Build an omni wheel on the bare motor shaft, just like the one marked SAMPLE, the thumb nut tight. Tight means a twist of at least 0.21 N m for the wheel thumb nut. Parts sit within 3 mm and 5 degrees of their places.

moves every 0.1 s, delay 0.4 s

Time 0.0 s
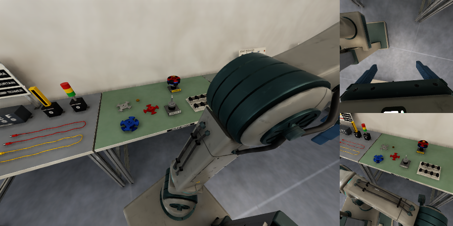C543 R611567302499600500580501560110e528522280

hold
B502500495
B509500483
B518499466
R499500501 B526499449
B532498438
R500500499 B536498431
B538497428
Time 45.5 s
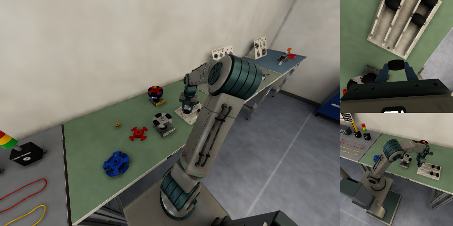C543 R528631393500600501595500468043e538533315

R479494486500481500500
R478496486500482500500
R478497485500482500500
R479498485500481500500
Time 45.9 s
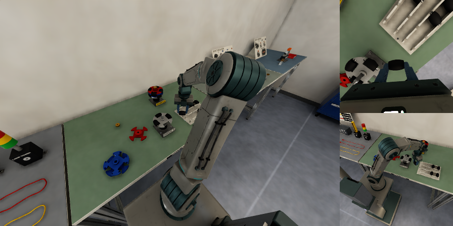C543 R520628387500600500600500495043e535530310

R479498485500481500500
R478499485499481501500
R478501486499481500500e497498494
R479504485500483500500e497498495
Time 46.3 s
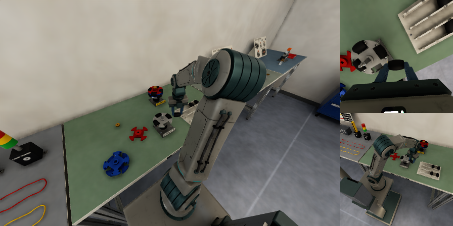C543 R511627381500600500598499522043e531527305

R480506486500485500500
R486509490500491501500
R492512495500496501500
R498509499500499500500
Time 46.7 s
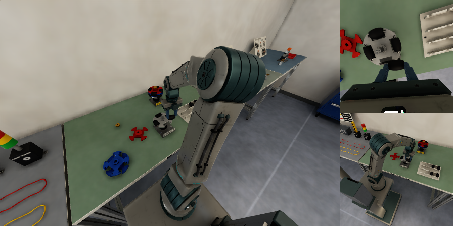C543 R502626374500600500588500548043e528525302

R499503500
hold
hold
hold
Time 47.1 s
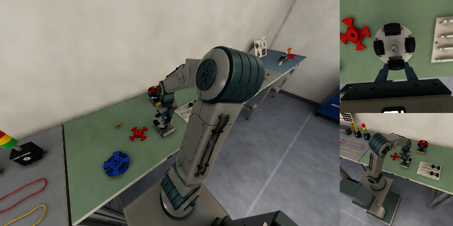C543 R496630370500600500580500560043e528525302

R500503500
R500507499
R500510499
R500511499
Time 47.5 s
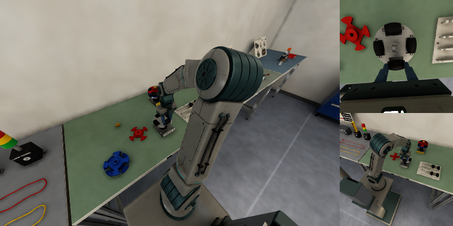C543 R496631370500600500579500561043e528526303

R500510499
R500509500
R500505500
hold
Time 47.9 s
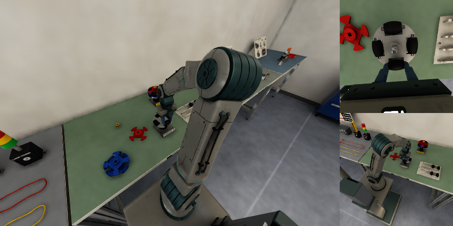C543 R496634370500600500580500561043e528526304

hold
R500500500500500500511
hold
hold
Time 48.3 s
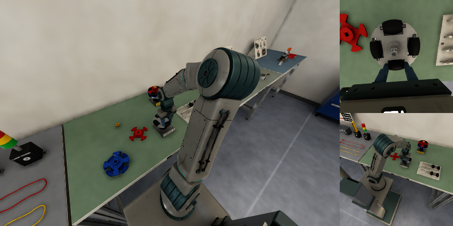C543 R496637370500600500580500561043e530527307

R500500500
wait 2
R500493500
R499484500
R491473501500502500500
R481466504500506500500e487494488
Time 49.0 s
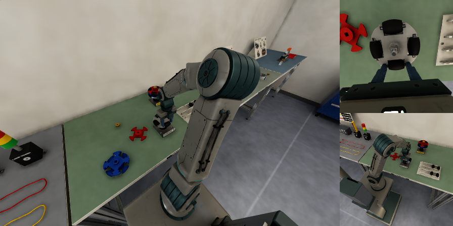C543 R496637370500600500580500561054e530527307

R467466507500510500500
R456473508499513500500
R448486509499515500500
R445497510499516500530
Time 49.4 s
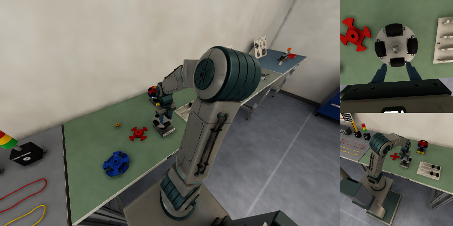C543 R493629370500600500581500559054e527525303

R444505510500515501500
R443509509500515501500
R444511504500516500500e480515536
R445512498500516500500e476514530
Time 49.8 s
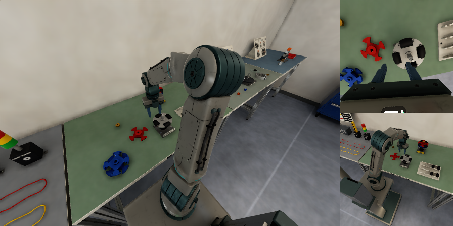C543 R475620374501600500591500542054e522526306

R449514486500515501500e473509518
R453515474500515501500e473504506
R463515461501515500500e477498495
R473514453500515500500
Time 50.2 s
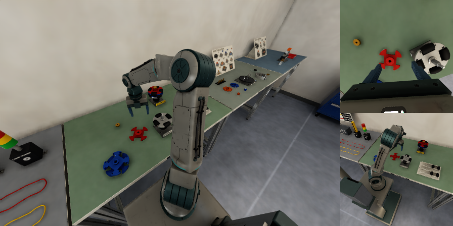C543 R452624376501600500598499521084e515531322

R484512448500516501500
R491512446500516501500
R496511444500515501500
R498510443499515500500
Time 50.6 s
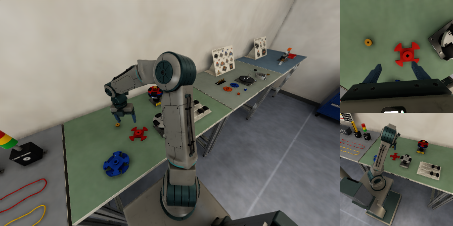C543 R434630364501600500600499499084e504534326

R499510443499515500500
R499511445499515500500
R500512449500514500500e495495480
R500514456500512500500
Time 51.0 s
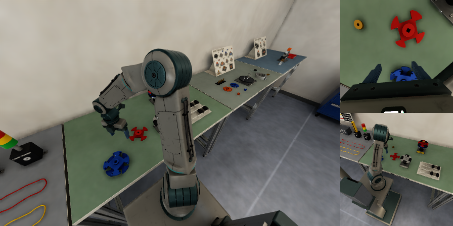C543 R430635342500600500597500477084e499529316

R500515471499508500500
R499515486
R500509497499501500500
R500503500
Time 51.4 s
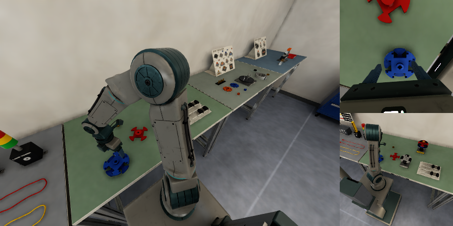C543 R430640320500600501590500457084e496525304

hold
R500500500
hold
hold
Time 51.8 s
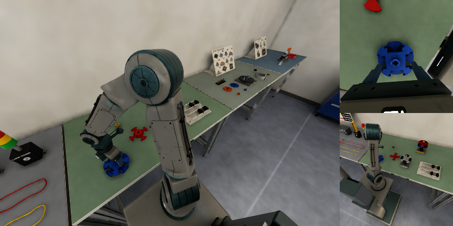C543 R430645314500600500588500452084e493526305

R499505500
R499511501500501500500
R499517501
R499519501
R500518500
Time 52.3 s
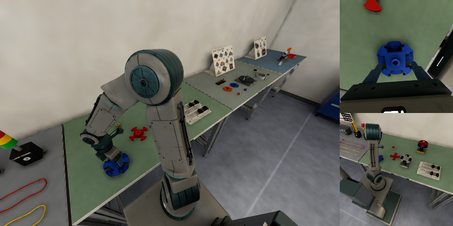C543 R430645314500600500588500452084e493526305

R500514500
R500507500
hold
hold
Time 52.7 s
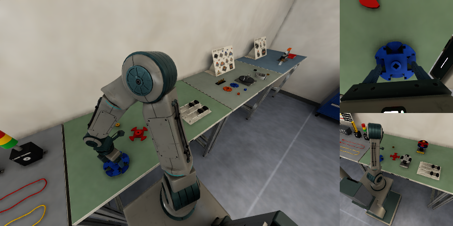C543 R430651314500600500587500451084e489528310

R500500500500500500470
hold
hold
hold
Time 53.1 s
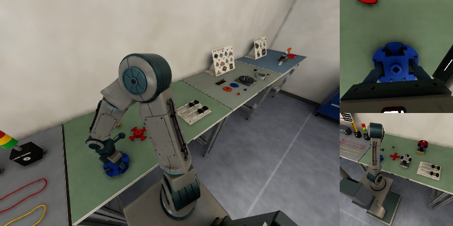C543 R430654314500600500587500451084e487529312

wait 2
R501492501
R504484504
R512475513500498501500
R521470524500496501500
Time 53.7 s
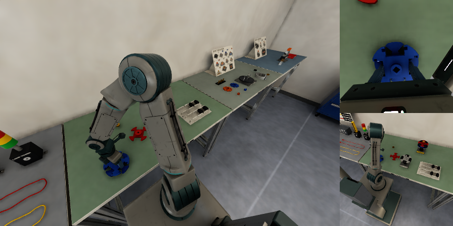C543 R430655314500600500587500451066e487529312

R529470533501494500500
R533472538501494500500
R535473540500493499500
R537473541500493499500
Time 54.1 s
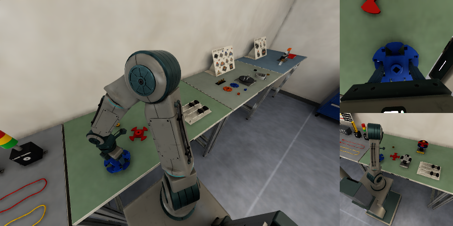C543 R433647318500600500588500453066e492527308

R537474541501493499500
R536474540501493500500
R536473540501493500500
R536474540500493499500
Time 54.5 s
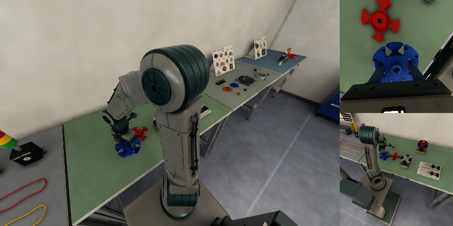C543 R446636333500600499592500461066e502522296

R536474540500493499500
R536476541500493499500
R538479541501494500500
R538483541501494500500e514503520
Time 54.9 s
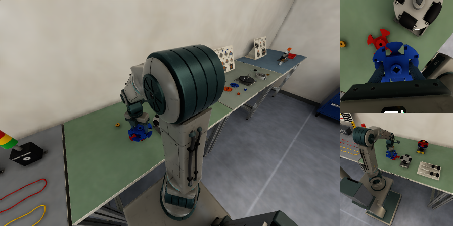C543 R461625350499600500596501471066e504521288

R537489540500494500500
R533496537500494499500
R521505524
R509510511
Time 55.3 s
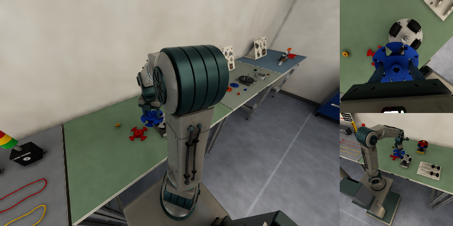C543 R477616367500600500598500480066e507522292

R502507503
hold
hold
hold
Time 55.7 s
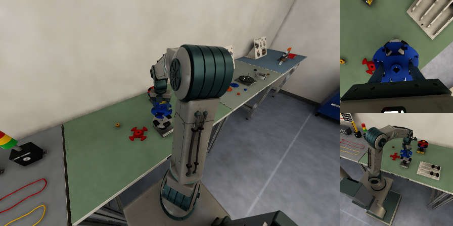C543 R488616379500600499599500486066e514524302

hold
R500503499
R500506498
R500510498
R499512499
R499513500
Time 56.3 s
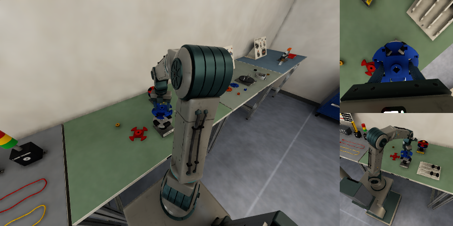C543 R488617380500600500599500486066e515524304

R500514500
R501516499
R500517500
R500517500
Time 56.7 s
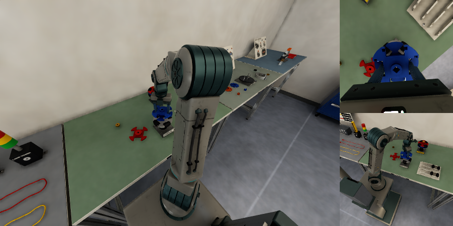C543 R488621379500600500599500486066e515525305

R500518499
R500515498
R500510498
R500505498
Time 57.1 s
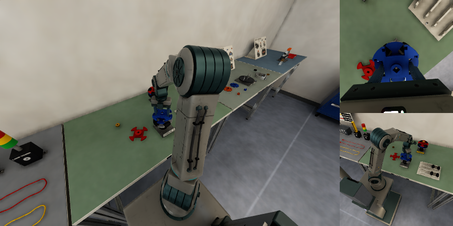C543 R488628380500600501599500486066e516526308

hold
R500501498
hold
R500502498500499500511
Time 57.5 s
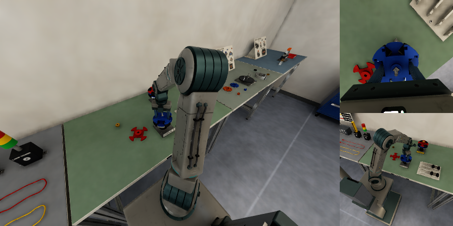C543 R488634380500600500599500486066e517527312

hold
R500501499500500500500
hold
hold
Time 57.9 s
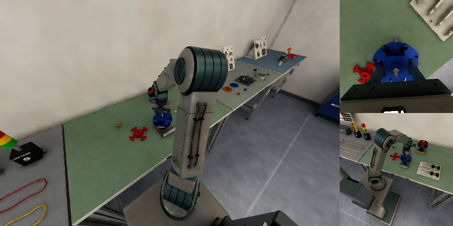C543 R488634380500600500599500486067e517527313

hold
R500493500
R502486501
R508479507500502500500
R516478515500504500500
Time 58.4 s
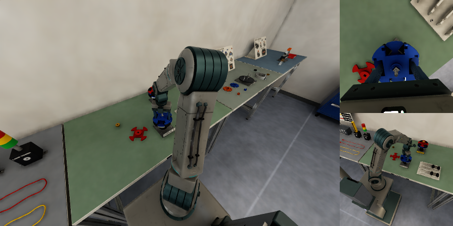C543 R488635379500600500599500487077e517527313

R527486526500508500500
R535497534500512500500e517510521
R539506538500515500500e520514528
R539509538500516500477e519516529
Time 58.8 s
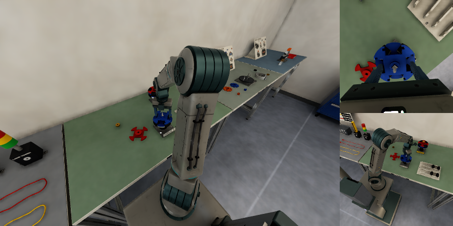C543 R490628381500600500599500485077e517526310

R538511537500516500500
R538512537500515500500
R538513537500515500500
R538513537501516499500
